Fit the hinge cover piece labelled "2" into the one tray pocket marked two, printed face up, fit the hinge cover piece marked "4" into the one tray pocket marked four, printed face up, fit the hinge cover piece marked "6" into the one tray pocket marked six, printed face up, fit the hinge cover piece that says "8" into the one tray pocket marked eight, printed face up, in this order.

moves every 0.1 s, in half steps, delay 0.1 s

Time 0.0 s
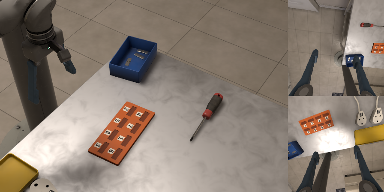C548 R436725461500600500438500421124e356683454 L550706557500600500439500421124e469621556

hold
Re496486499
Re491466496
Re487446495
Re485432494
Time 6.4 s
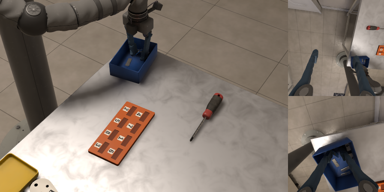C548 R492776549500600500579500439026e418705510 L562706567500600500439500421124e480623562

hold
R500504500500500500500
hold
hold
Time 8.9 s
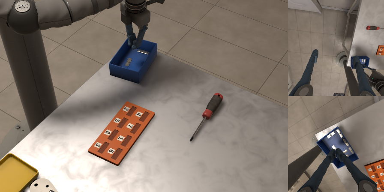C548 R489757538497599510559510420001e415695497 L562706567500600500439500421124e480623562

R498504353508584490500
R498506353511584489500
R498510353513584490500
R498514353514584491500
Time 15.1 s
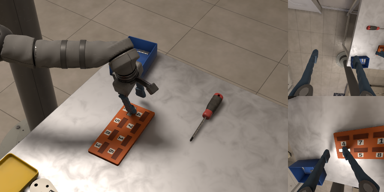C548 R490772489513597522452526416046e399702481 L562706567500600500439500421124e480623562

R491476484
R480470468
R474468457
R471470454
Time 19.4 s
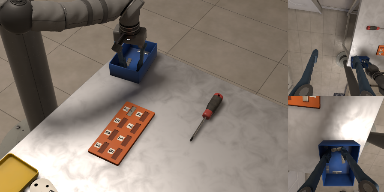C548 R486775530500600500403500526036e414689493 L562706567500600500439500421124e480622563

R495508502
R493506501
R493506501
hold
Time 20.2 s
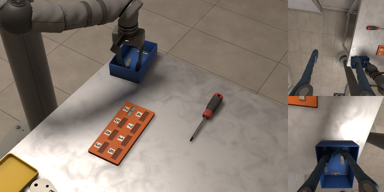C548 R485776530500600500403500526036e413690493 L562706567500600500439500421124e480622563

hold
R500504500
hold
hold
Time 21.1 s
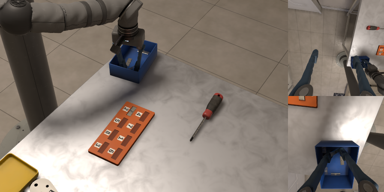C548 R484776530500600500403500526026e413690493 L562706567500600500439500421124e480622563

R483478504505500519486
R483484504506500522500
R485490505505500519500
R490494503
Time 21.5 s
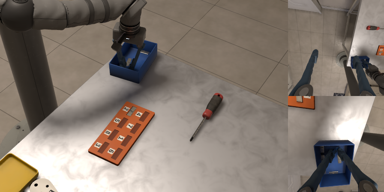C548 R482774531491600503404490526012e415689494 L562706567500600500439500421124e480622563

R495498502501500507488
hold
R498502499
hold
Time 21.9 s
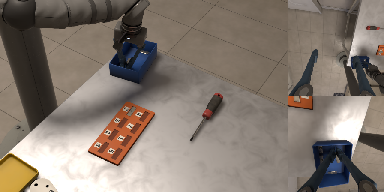C548 R481773531487599504404486526001e416688496 L562706567500600500439500421124e480622563

hold
R503462503
R506426500498496499500
R513402477495474496500
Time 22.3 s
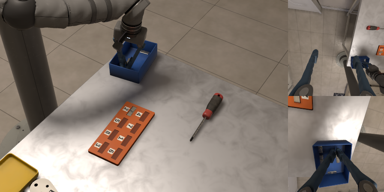C548 R481771531487599504404486526001e416688496 L562706567500600500439500421124e480622563

R519406443491450494500
R525432405488428493500
R529462374486416492500
R532486356483410495500
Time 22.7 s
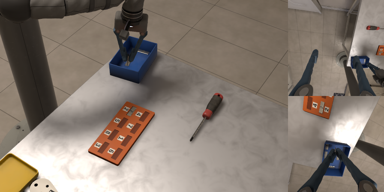C548 R484758523490599496401490501001e415680493 L562706567500600500439500421124e480622563

R530500348480408496500
R531508347477408499500
R531514347476408501500
R530526350474410505500
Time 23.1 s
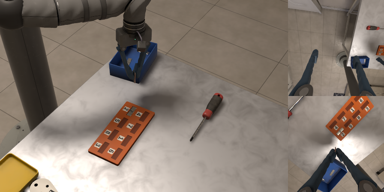C548 R489757500497599484411490456001e411682489 L562706567500600500439500421124e480622563

R527542362474414507500
R522556390475426507500
R516566422480440507500
R511552455485460505500
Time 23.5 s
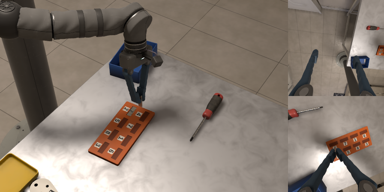C548 R492765478503596471441478422001e409690487 L562706567500600500439500421124e480622563

hold
R503514493
hold
hold
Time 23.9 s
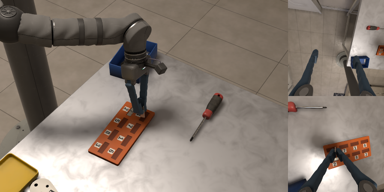C548 R493769475505594467449474418001e408692487 L562706567500600500439500421124e480622563

hold
R499510502
R497518501
R498522499
R497518497
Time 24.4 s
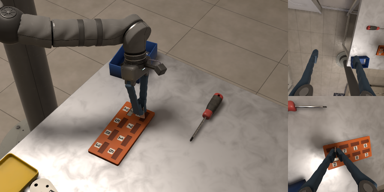C548 R493770475505594467449474418001e408693487 L562706567500600500439500421124e480622563

R496512499
R494506498502500501500
R497502497508500512500
R500500496514500525500
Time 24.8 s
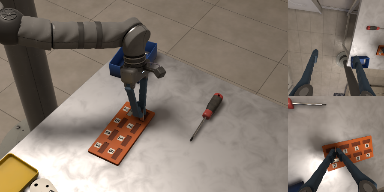C548 R492772475505594467449474418001e408694487 L562706567500600500439500421124e480622563

R501500496514500525500
R502500501509500516510
R500500500504500506507
R500500500
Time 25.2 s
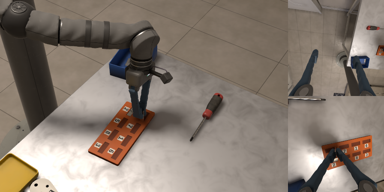C548 R492772475494596474452475416001e415694496 L562706567500600500439500421124e480622563

hold
hold
hold
R500500500500500500505
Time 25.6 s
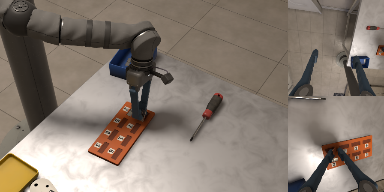C548 R492772475494597475452475416013e415694496 L562706567500600500439500421124e480622563

R503502508
R507504514500500500512
R511504522
R513502522
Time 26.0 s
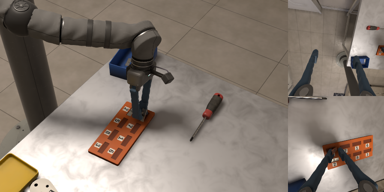C548 R493773476494597475452475416024e415694497 L562706567500600500439500421124e480622563

R513502522
R513500522
R512492520
R507482514498500499521
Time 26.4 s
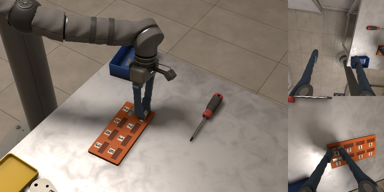C548 R495773479494597475452475416025e417695500 L562706567500600500439500421124e480622563

R501464507
R496452505
R495458502
hold
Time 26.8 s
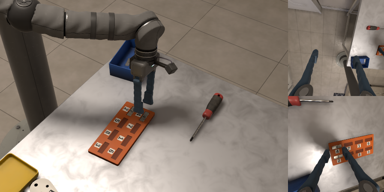C548 R495768481494596474452474416046e417693499 L562706567500600500439500421124e480622563

R499488502
hold
hold
hold
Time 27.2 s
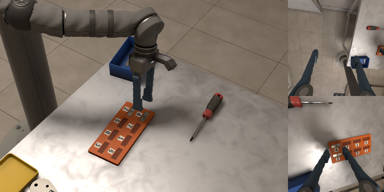C548 R495765481494596474452474416046e416691498 L562706567500600500439500421124e480622563

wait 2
R492476525504500500500
R485456554511498500500e484474465
R474448593518496499500
R465458620525492497500
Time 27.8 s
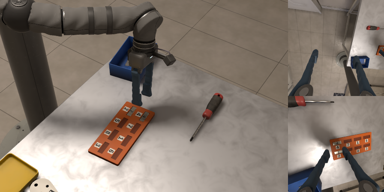C548 R494762485495597476452477415046e415690496 L562706567500600500439500421124e480622563

R458472638529492497500
R455482644532490496500
R458488636529492497500
R463492621527492498500
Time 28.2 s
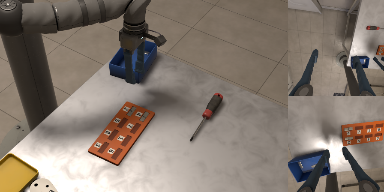C548 R489757505499599490456490411046e410688488 L562706567500600500439500421124e480622563

R475494585520496499500
R484498550
hold
R497500507
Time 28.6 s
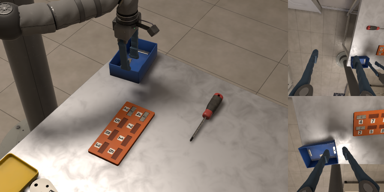C548 R485756518500600499458499409046e408689486 L562706567500600500439500421124e480622563

hold
hold
R500532500500498500476
R498564499
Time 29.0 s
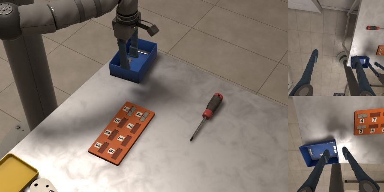C548 R485756519500600500458500409046e408689486 L562706567500600500439500421124e480622563

R498582499
R500576500
R500552500
hold
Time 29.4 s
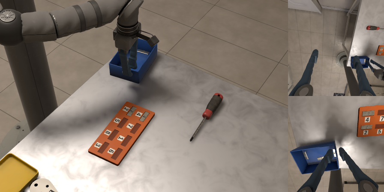C548 R485767519499600500459500409022e408695487 L562706567500600500439500421124e480622563

hold
R500504500501500498478
hold
hold
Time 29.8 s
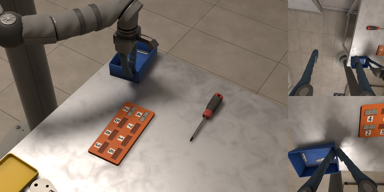C548 R485770519500600500459500409002e407698488 L562706567500600500439500421124e480622563

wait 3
R493498495
R486498488
R477498478
R469500470
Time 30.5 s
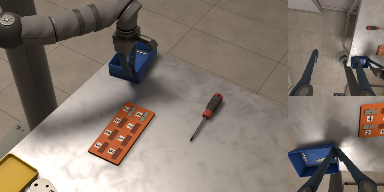C548 R484769518500600500459500409002e407698487 L562706567500600500439500421124e480622563

R469500470
R471500475499498502510
R481500484499498502508
hold
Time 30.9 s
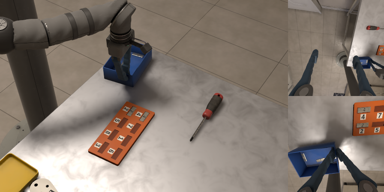C548 R479769514500600500459500409002e402697481 L562706567500600500439500421124e480622563

hold
hold
hold
R500496500500500500508
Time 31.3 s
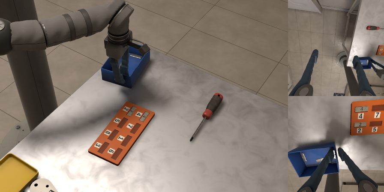C548 R478769513500600500459500409014e401697481 L562706567500600500439500421124e480622563

R500478500
R503460503500500500495
R511448522
R519448544
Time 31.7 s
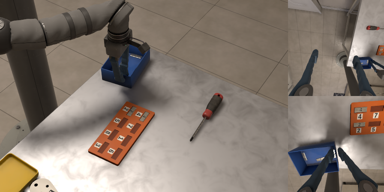C548 R478767513500600500459500409014e402696481 L562706567500600500439500421124e480622563

R534462572
R541478592
R545494602
R546502605
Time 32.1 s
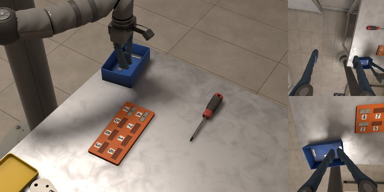C548 R483760521500600500459500409008e407691485 L562706567500600500439500421124e480622563

R543506597
R538506584
R526504558
hold
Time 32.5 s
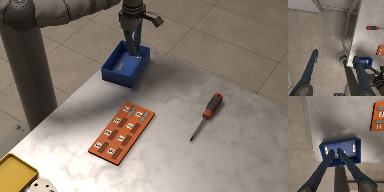C548 R489761536499600500459500409008e416691498 L562706567500600500439500421124e480622563

hold
hold
hold
hold
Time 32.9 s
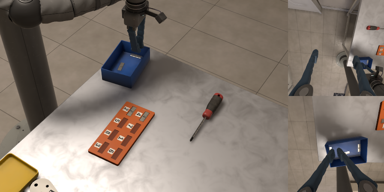C548 R491761540500600500459500409008e418691501 L562706567500600500439500421124e480622563

R506530500503500503500
R511556500503500508500
R513574501504500510500
R513570501504500510500
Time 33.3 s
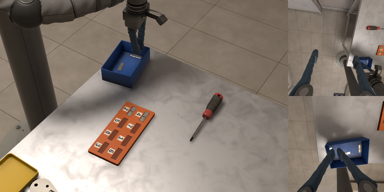C548 R492764540498600501459500409008e419693503 L562706567500600500439500421124e480622563

R509550499
hold
hold
R500504500
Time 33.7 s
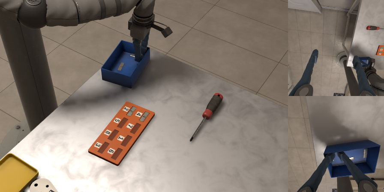C548 R494773540493600503459500409008e420698509 L562706567500600500439500421124e480622563

hold
hold
R500508500
R500514500
R500516500
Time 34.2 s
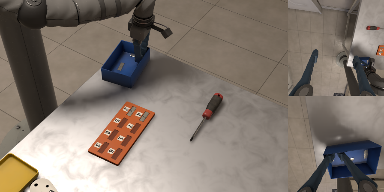C548 R494774540494600503459500409008e420698509 L562706567500600500439500421124e480622563

R500514500
R498510499
R493506497
R484504496
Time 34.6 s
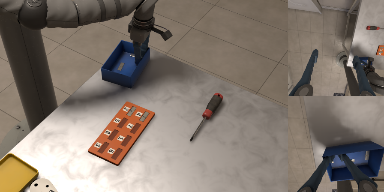C548 R494776540494600503459500409008e420699510 L562706567500600500439500421124e480622563

R475504492
R469504492
R467504491
R467504487
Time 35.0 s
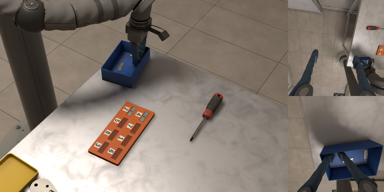C548 R491776540494600503459500409008e418700506 L562706567500600500439500421124e480622563

R469504486
R475504486
R483504489
R490496492
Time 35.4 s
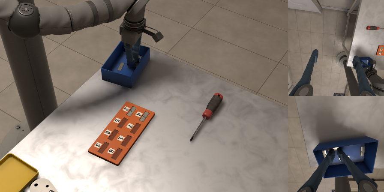C548 R486776538494600503459500409007e415700500 L562706567500600500439500421124e480622563

R499488497500500500538
R516480504496500494500
R534476512494500487500
R533482513
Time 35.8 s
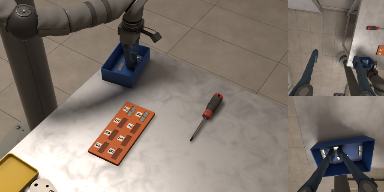C548 R486775537495600503459500409008e415699499 L562706567500600500439500421124e480622563

R522490509497500492500
hold
hold
hold
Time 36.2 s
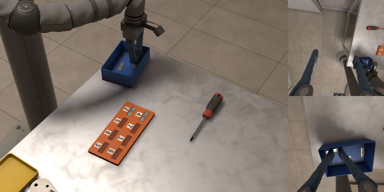C548 R490773539500600500459500409037e416698501 L562706567500600500439500421124e480622563

hold
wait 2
R498502499500504500490
R498506499500508500500
R498512499500508500500
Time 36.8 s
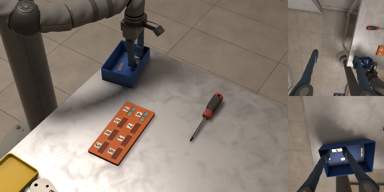C548 R490773539500600500459500409045e416698501 L562706567500600500439500421124e480622563

R498516499500506500500
R498518499
R498516499
R499512497
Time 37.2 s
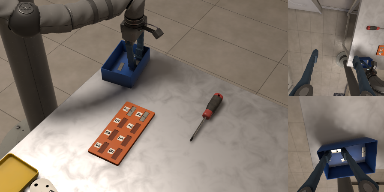C548 R490775539500600500456500410035e416699501 L562706567500600500439500421124e480622563

R498508495
R498506495
R498506495
hold
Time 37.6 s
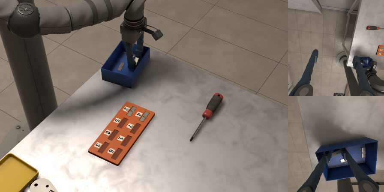C548 R489776538500600500456500410035e416700501 L562706567500600500439500421124e480622563

R498506499500500500491
R498506499
hold
hold
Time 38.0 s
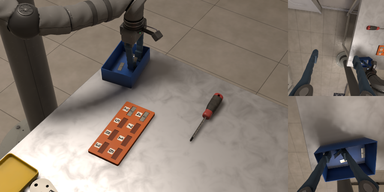C548 R489776538500600500456500410028e415700500 L562706567500600500439500421124e480622563

hold
hold
hold
R498496495497500501497
R497488492495500502490
